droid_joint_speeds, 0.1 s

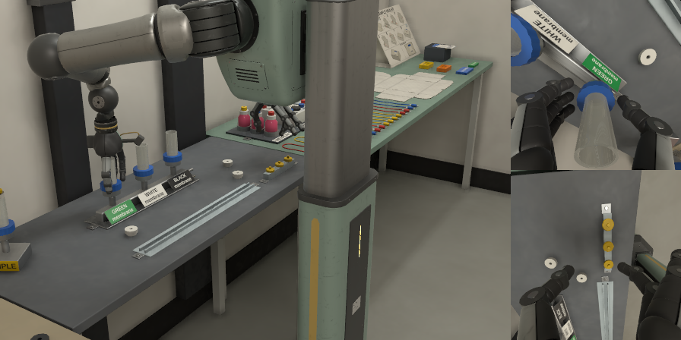R joints 98 82 -126 129 -67 -16 -47, 314 -384 139, -2 0 -100, -100 0 2, 66, tips 0 -43 145, 23 103 129, 0 41 146, -23 102 129. L joints 79 29 -103 95 -73 -11 100, 498 136 106, 0 0 -100, -57 82 0, 66, tips 0 43 145, 23 -41 147, 0 -42 147, -23 -40 147. Torso joints 797. Base. Camera -738 1305 806, 51 -77 -38, -84 -55 -1

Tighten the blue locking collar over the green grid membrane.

[-0.03, -0.01, -0.02, -0.02, 0.04, -0.02, -0.01, 0.48, 0.000, 0.000, 0.000, 0.000, 0.000, 0.000, 0.000, 0.000, 0.000, 0.000, 0.000, 0.000, -0.03, 0.05, -0.01, 0.07, 0.05, -0.08, 1.36, 0.48, 0.000, 0.000, 0.000, 0.000, 0.000, 0.000, 0.000, 0.000, 0.000, 0.000, 0.000, 0.000, 0.013, 0.000, 0.000, 0.00]
